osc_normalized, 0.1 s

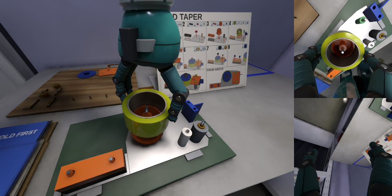R 344 -250 275, 32 -12 -94, 35 94 0, 126, tips 0 -75 146, 12 74 147, -12 74 147. L 317 109 113, 0 -1 -100, -8 -100 1, 94, tips 0 56 146, 12 -55 147, -12 -55 147. Base. Head 28 40. Camera 183 40 254, 68 36 -64, 47 -88 0

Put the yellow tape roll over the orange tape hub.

[0.000, 0.000, 0.000, 0.000, 0.000, 0.000, -1.00, 0.000, 0.000, 0.000, 0.000, 0.000, 0.000, 0.000, 0.000, 0.000, 0.000, -0.002, -0.066, 0.000, 0.000, 0.000, -0.26, 0.000, 0.000, 0.000, 0.000, 0.000, 0.000, 0.000, 0.000, 0.000, 0.000, 0.000, 0.000, 0.000, 0.000]
